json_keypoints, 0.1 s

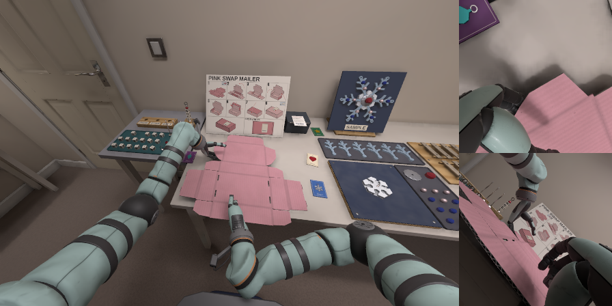R 418 33 18, 61 11 -79, 77 14 62, 29, tips 13 11 90, 13 68 91, 5 37 63. L 677 103 49, 33 -89 -31, 2 -32 95, 44, tips 13 -11 104, 18 -68 105, 4 -68 105. Base. Camera 181 10 534, 70 8 -71, 10 -99 -2
{"right": {"points": [345.4, 18.9, 112.5, 399.5, 29.1, 3.2, 437.2, 35.9, 33.3], "thumb": [13.2, 10.8, 90.5], "index": [13.2, 67.7, 91.2], "middle": [5.2, 36.6, 62.8]}, "left": {"points": [636.9, 209.8, 85.6, 677.3, 92.5, 79.1, 675.9, 112.8, 18.5], "thumb": [12.9, -11.1, 104.4], "index": [17.5, -67.6, 105.3], "middle": [3.5, -67.8, 105.1]}, "base": [0.0, 0.0, 0.000]}

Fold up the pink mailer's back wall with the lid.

{"right": {"points": [345.8, 18.9, 95.4, 399.3, 29.3, -14.3, 437.1, 36.2, 15.7], "thumb": [13.2, 11.4, 89.8], "index": [13.3, 67.6, 91.3], "middle": [5.2, 36.7, 62.9]}, "left": {"points": [636.8, 209.7, 85.5, 677.2, 92.4, 79.1, 675.7, 112.7, 18.3], "thumb": [13.0, -10.8, 104.4], "middle": [3.5, -67.9, 105.0]}, "base": [0.1, 0.0, 0.000]}
